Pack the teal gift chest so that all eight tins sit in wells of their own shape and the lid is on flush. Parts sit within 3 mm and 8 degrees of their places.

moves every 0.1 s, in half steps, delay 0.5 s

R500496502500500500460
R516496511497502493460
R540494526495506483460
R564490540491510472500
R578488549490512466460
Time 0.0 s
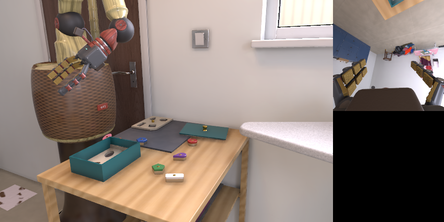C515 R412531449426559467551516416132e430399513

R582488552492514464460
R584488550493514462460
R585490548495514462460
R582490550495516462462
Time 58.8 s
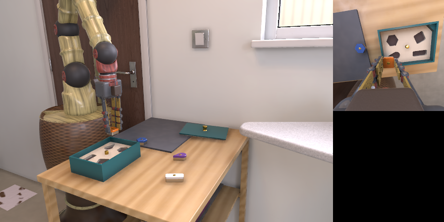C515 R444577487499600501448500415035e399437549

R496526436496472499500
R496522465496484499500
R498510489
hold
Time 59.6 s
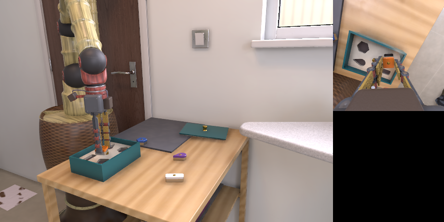C515 R442583452499600500494500400035e407445525

hold
R501496504
hold
hold
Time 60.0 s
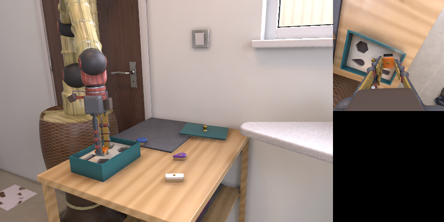C515 R442583453499600499494499400035e407445525

hold
R498518502
R498538502
R498540502502500502500
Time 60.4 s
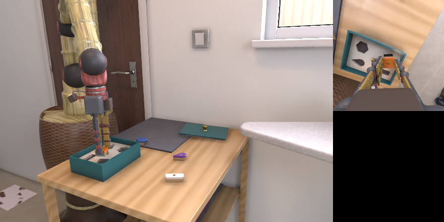C515 R442583453499600500494499400035e407445525

R498522500500500502514
R500512502500500500506
R499508504
hold
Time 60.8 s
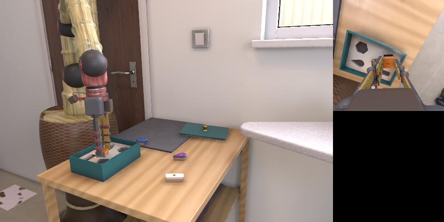C515 R442585453499600500494500400035e408446524

hold
hold
hold
hold
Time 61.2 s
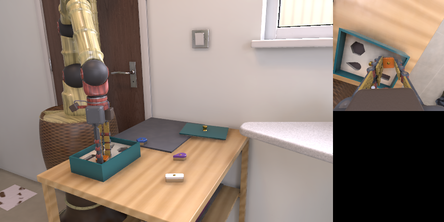C515 R442591453498600501494500400037e409449521

R500470502
R506444501498500500500
R532430494493500495500
R563440489488500490500
R586462484484500485500
R599484482483500483500
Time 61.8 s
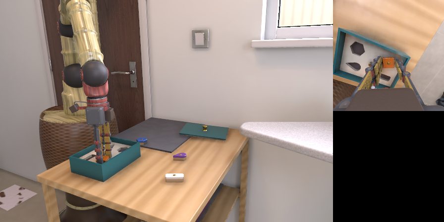C515 R442591453498600501494500400041e410449520

R601500480483500483500
R601506480483500483500
R601508480481500482500
R601510482481500482500
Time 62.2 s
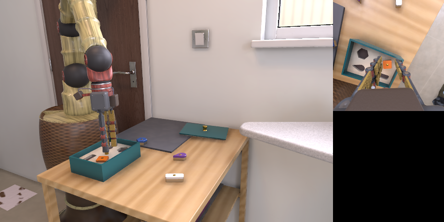C515 R450579451503600494494494400041e408445526

R601510480481500480500
R599510480481498480500
R585508483483498483500
R563504487486500487500
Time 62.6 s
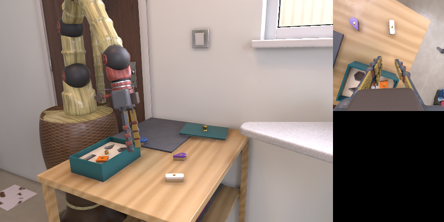C515 R474580446515597481492482402041e415447526

R534502494
R511500498497500495500
hold
R498496502
